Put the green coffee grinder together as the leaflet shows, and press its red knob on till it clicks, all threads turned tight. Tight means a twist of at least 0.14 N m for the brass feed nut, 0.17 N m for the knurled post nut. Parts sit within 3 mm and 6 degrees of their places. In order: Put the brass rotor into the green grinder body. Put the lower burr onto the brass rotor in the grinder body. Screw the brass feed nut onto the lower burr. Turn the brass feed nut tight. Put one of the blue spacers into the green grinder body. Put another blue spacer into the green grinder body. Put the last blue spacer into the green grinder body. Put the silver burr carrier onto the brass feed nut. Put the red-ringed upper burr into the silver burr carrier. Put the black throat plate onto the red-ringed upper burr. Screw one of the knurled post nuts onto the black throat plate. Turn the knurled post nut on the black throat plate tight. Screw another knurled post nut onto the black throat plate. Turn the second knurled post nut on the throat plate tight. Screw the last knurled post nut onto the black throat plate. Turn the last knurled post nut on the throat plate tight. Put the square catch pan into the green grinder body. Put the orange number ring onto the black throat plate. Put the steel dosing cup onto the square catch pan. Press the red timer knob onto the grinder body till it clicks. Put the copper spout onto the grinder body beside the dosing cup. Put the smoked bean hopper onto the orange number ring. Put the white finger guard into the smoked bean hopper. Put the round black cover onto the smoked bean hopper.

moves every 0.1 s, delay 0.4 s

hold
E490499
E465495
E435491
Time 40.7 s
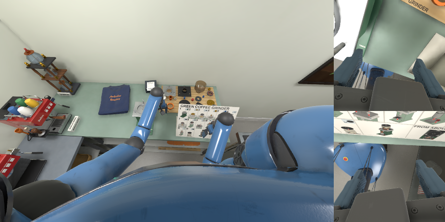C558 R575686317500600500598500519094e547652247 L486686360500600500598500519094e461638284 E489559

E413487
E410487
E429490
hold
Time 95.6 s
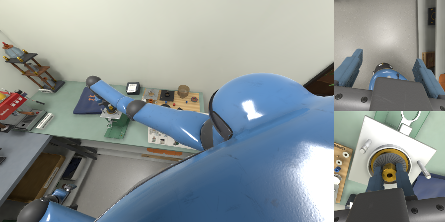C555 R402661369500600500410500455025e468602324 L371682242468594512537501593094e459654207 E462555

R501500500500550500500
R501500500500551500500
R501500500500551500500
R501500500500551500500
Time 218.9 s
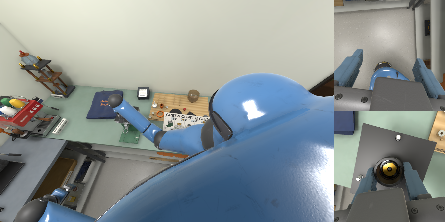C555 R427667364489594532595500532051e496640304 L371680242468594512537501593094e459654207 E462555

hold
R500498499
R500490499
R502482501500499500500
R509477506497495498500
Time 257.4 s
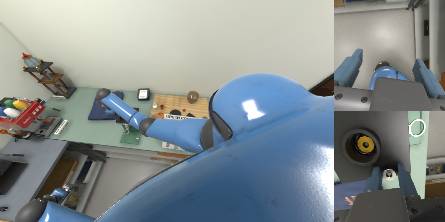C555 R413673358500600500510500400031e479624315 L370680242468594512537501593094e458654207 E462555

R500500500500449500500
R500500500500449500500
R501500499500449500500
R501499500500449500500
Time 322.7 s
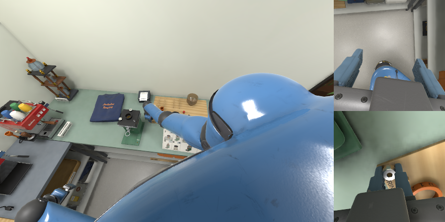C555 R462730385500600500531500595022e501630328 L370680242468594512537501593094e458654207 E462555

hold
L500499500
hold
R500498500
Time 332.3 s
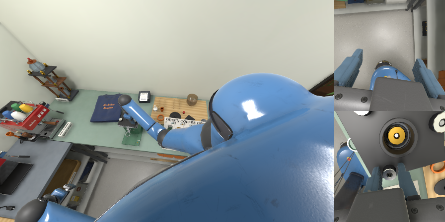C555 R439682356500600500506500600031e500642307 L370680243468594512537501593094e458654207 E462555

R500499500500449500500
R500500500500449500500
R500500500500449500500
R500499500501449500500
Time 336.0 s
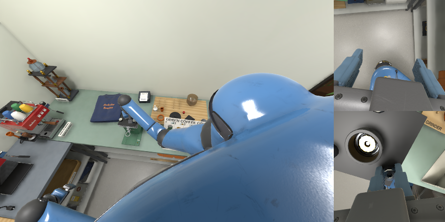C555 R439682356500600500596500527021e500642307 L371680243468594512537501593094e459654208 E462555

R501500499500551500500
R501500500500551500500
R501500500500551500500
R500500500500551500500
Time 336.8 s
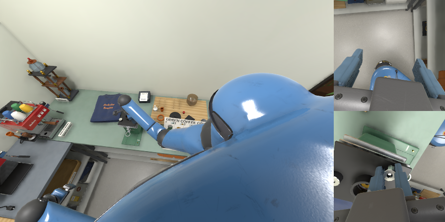C555 R440682356500600500527500404021e500641307 L371680243468594512537501593094e459654208 E462555

R501500500500510500500
hold
hold
R500500500500499500510
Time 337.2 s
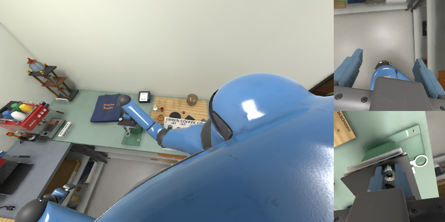C555 R439682356500600500464500407021e500641307 L370680243468594512537501593094e458654208 E462555

hold
R500500500500500500500
hold
hold
hold
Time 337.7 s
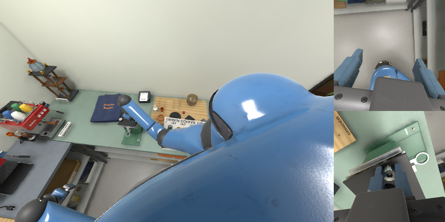C555 R439682356500600500462500407021e500641307 L370680243468594512537501593094e458654208 E462555

R500499499500496500500
R500499499500478500500
R501500500500459500500
R501500500500451500500
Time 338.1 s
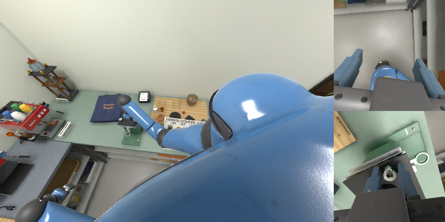C555 R439682356500600500462500407031e500641307 L370680243468594512537501593094e458654207 E462555

R500500500500449500500
R500499500500449500500
R500499500500449500500
R500500500500449500500
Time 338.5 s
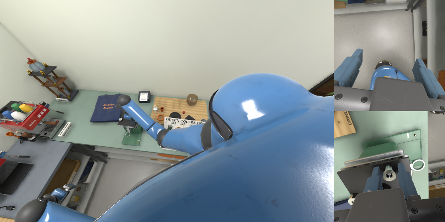C555 R440682356501600500504500400031e500642307 L370680243468594512537501593094e458654208 E462555

R500500500500449500500
R500500500500449500500
R500500500500449500500
R500500500500449500500
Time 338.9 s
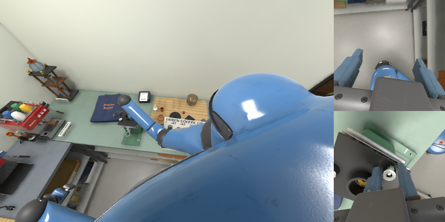C555 R440682356500600500573500432031e500642306 L370680243468594512537501593094e458654207 E462555

R500499500500449500500
R500499500500449500500
R500500500500449500500
R500500500500449500500
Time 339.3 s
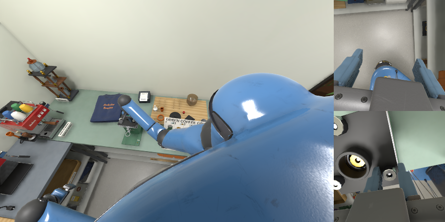C555 R439682356500600500600500504031e500642306 L370680243468594512537501593094e458654207 E462555

R500500500500449500500
R500499500501450500500
R500499500501449500500
R501500499500449500500
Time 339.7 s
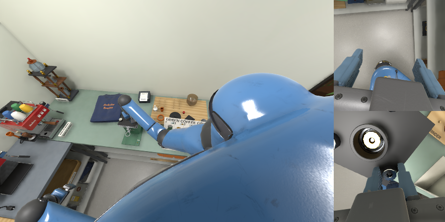C555 R439682356500600500568500574031e500642306 L370680243468594512537501593094e458654207 E462555

R501500499500449499500
R500500500500449500500
R499500500500449500500
R500500500500449500500
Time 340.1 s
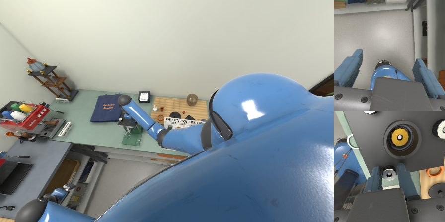C555 R439682356499600500496500600031e500642306 L370680243468594512537501593094e458654207 E462555

R500499500500449500500
R500499500501450500500
R501500500501449500500
R501500500500449500500
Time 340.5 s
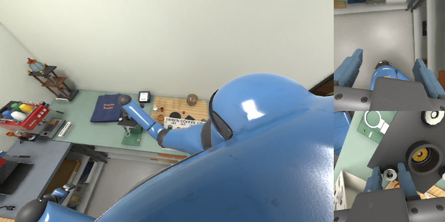C555 R439682356500600500426500568031e500642307 L370680243468594512537501593094e458654207 E462555

R500500500500453500500
R500500500500471500500
R500500500500490500500
hold
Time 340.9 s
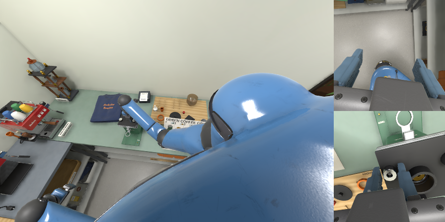C555 R440682356500600500400500496031e500642307 L370680243468594512537501593094e458654208 E462555

R500499500500500500483
hold
hold
hold
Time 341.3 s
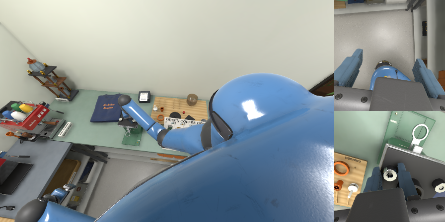C555 R439682356500600500408500461031e500642307 L370680243468594512537501593094e458654207 E462555

hold
hold
R501500500500504500500
R500500500500522500491
R500500500500541500500
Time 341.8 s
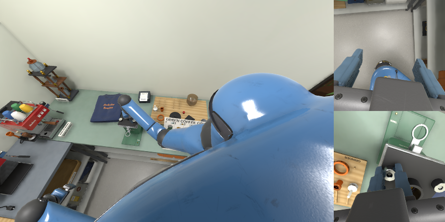C555 R439682356500600500408500461021e500641307 L370680243468594512537501593094e458654208 E462555

R500500500500549500500
R501500500500551500500
R501500500500551500500
R501500500500551500500
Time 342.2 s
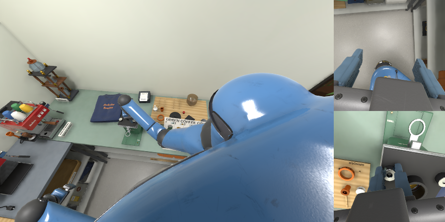C555 R439682356500600500400500493021e500641307 L370680243468594512537501593094e458654208 E462555

R501500500500551500500
R501500500500551500500
R501500500500551500500
R501500500500551500500
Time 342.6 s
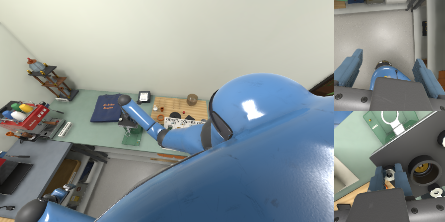C555 R440682356500600500424500565021e500642306 L371680243468594512537501593094e459654207 E462555

R501500500500551500500
R501500500500551500500
R501500500500551500500
R501500500500551500500
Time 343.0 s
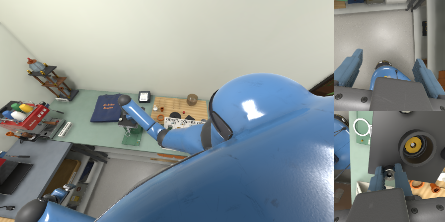C555 R439682356500600500493500600021e500642306 L371680243468594512537501593094e459654208 E462555

R501500500500551500500
R501500500500551500500
R501500500500551500500
R501500500500551500500
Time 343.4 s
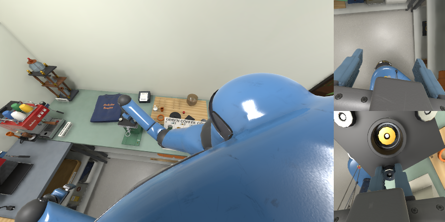C555 R439682356500600500565500576021e500642307 L371680243468594512537501593094e459654208 E462555

R501500500500551500500
R501500500500551500500
R501500500500551500500
R501500500500552500500
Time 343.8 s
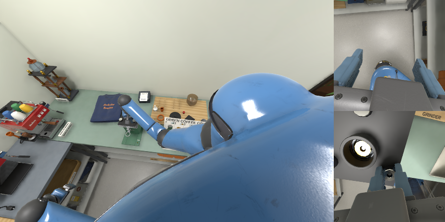C555 R439682356500600500600500508021e500642307 L371680243468594512537501593094e459654208 E462555

R501500500500551500500
R501500500500551500500
R501500500500551500500
R501500500500551500500
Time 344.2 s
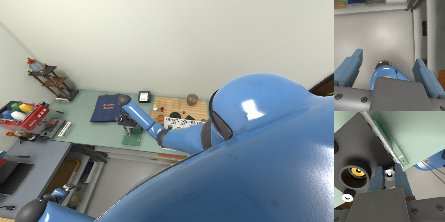C555 R440682356500600500576500435021e500642307 L371680243468594512537501593094e459654208 E462555

R501500500500551500500
R501500500500548500500
R501500500500529500500
R501500500500510500500
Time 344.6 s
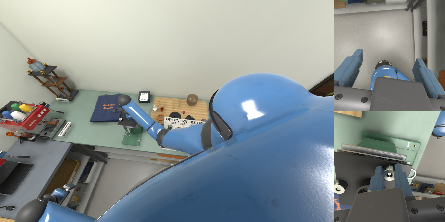C555 R440682356500600500508500400021e500642307 L371680243468594512537501593094e459654208 E462555

hold
hold
R501500500500499500510
hold
